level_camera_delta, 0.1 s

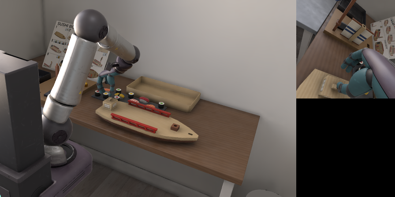R -132 603 1199, 1 100 -2, -82 2 58, 32, tips 15 23 125, 24 71 125, 6 70 125, -10 40 66, -21 39 60. Base. Camera 721, 5 46 89, 100 -10 0

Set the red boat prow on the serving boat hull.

R478495512498526502496t500503499i500497499m500497499r500500500l500500499 B500500500
